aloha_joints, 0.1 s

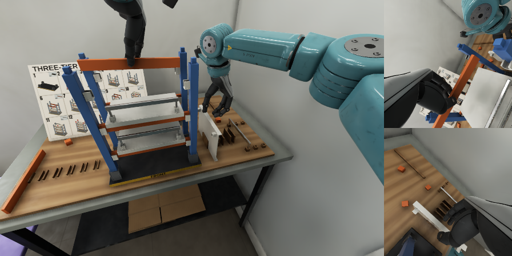R joints 120 25 -106 61 -80 97 -57, 630 -216 986, 0 45 -89, 0 -89 -45, 27, tips 15 25 124, 21 68 125, 5 68 125. L joints 132 0 -84 60 74 -94 38, 603 9 1179, 10 30 -95, -97 23 -3, 2, tips 19 -39 122, 23 -57 124, 7 -55 122. Torso joints 213. Base. Head -16 38. Camera 191 -23 1279, 76 -22 -61, -27 -96 0
[2.311, 0.003, -1.472, 1.054, 1.288, -1.643, 0.664, 0.02, 0.019, -0.039, 0.122, 0.023, -0.057, 0.124, 0.007, -0.055, 0.122, 2.102, 0.441, -1.844, 1.070, -1.405, 1.694, -0.988, 0.28, 0.015, 0.025, 0.124, 0.021, 0.068, 0.125, 0.005, 0.068, 0.125, 0.213, 0.000, 0.000, 0.000, -0.278, 0.662]

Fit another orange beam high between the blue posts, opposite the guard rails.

[2.302, -0.108, -1.500, 0.854, 1.255, -1.639, 0.658, 0.00, 0.020, -0.060, 0.113, 0.021, -0.047, 0.120, 0.005, -0.046, 0.118, 2.103, 0.441, -1.843, 1.072, -1.404, 1.694, -0.986, 0.29, 0.015, 0.026, 0.124, 0.021, 0.068, 0.125, 0.005, 0.067, 0.124, 0.213, 0.000, 0.000, 0.000, -0.277, 0.662]
